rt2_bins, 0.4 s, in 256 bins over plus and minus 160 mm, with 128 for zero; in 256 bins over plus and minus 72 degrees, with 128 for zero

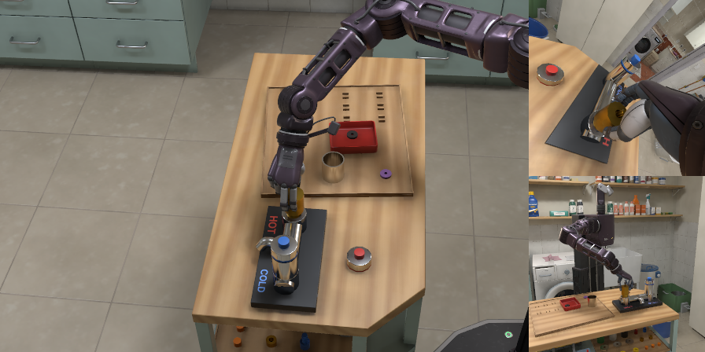R 501 -287 110, 0 0 -100, 61 79 0, 35, tips 11 15 104, 20 62 105, 5 62 105, -8 36 47, -18 35 42. Base. Camera 885 755 1319, -21 -67 -72, -93 35 -6

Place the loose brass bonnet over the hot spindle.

0 128 128 125 128 128 127 191 129 128 128 128 128 128 128 128 128 128 128 128 128 128 128 128 128 128
